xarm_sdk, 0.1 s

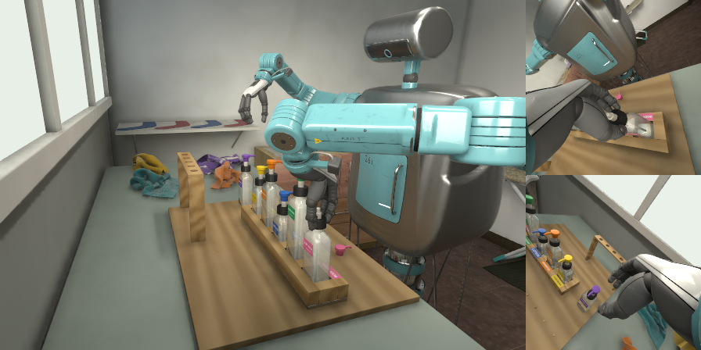R 391 -342 312, -6 19 -98, 95 32 0, 44, tips 15 17 124, 24 77 125, 6 76 126. L 438 204 177, 0 0 -100, 82 58 0, 30, tips 14 -24 124, 24 -68 125, 6 -69 125. Base. Camera 749 745 447, -32 -90 -28, -94 33 2
right.set_servo_cartesian([391.1, -342.3, 311.7, -180.0, -11.7, 108.5])
right.set_gripper_position(391)
right.move_thumb(15.0, 17.3, 124.5)
right.move_index(23.6, 76.8, 125.5)
right.move_middle(5.9, 76.1, 125.7)
left.set_servo_cartesian([438.0, 204.1, 177.1, 179.8, 0.1, 125.2])
left.set_gripper_position(264)
left.move_thumb(14.3, -23.9, 124.5)
left.move_index(24.3, -68.3, 125.0)
left.move_middle(6.0, -69.2, 125.3)
base.move(0.0, 0.0, 0.0)

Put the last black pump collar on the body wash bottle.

right.set_servo_cartesian([391.0, -341.9, 312.3, -180.0, -11.7, 108.3])
right.set_gripper_position(390)
right.move_thumb(14.6, 17.6, 124.2)
right.move_middle(5.9, 75.7, 125.7)
left.set_servo_cartesian([437.7, 204.6, 176.7, 179.8, 0.1, 149.8])
left.set_gripper_position(349)
left.move_thumb(14.8, -18.3, 124.4)
left.move_index(24.3, -74.8, 125.1)
left.move_middle(6.0, -74.6, 125.3)
